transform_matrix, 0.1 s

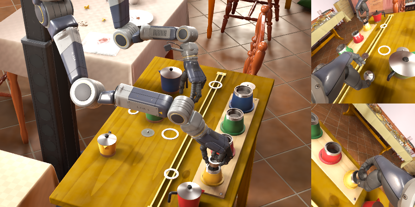R 670 -295 91, 0 0 -100, 96 29 0, 28, tips 15 24 124, 24 67 125, 6 68 125, -10 43 56, -22 42 51. L 466 41 75, -18 -18 -97, -79 61 3, 55, tips 15 -12 124, 23 -82 126, 7 -82 125, -10 -40 66, -21 -39 59. Base. Camera 908 -1452 1159, -29 76 -59, 93 36 0
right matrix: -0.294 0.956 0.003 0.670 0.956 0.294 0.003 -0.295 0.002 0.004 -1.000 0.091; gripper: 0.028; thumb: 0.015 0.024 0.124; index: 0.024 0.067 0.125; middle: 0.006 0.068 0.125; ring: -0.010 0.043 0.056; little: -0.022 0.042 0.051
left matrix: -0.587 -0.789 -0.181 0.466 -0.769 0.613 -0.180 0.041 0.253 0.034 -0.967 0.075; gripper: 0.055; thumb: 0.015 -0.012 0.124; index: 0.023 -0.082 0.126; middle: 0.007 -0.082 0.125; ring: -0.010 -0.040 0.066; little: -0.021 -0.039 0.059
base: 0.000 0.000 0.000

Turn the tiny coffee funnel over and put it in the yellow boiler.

right matrix: -0.294 0.956 0.003 0.669 0.956 0.294 0.003 -0.294 0.002 0.004 -1.000 0.092; gripper: 0.014; thumb: 0.016 0.035 0.122; index: 0.023 0.062 0.124; middle: 0.006 0.063 0.123; ring: -0.010 0.044 0.056
left matrix: -0.682 -0.729 -0.054 0.465 -0.728 0.684 -0.051 0.042 0.074 0.005 -0.997 0.068; middle: 0.007 -0.083 0.125
